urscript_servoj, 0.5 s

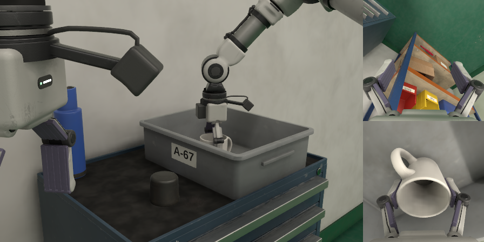R joints 137 48 98 -55 -42 -12, 490 -523 63, -1 0 -100, -35 94 0, 72. L joints 150 0 95 0 -55 0, 564 247 276, 0 0 -100, 0 100 0, 96. Torso joints 792. Camera 402 492 435, 16 -95 -28, -99 -17 0
servoj([2.3878, 0.8458, 1.7047, -0.9517, -0.7345, -0.2050]) # right
rq_move(63) # right
servoj([2.6122, 0.0025, 1.6577, -0.0031, -0.9523, 0.0006]) # left
rq_move(0) # left
set_torso([0.792])

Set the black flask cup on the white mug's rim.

servoj([2.3793, 0.8451, 1.7060, -0.9558, -0.7208, -0.1921]) # right
rq_move(0) # right
servoj([2.6107, 0.0017, 1.6557, -0.0023, -0.9535, 0.0007]) # left
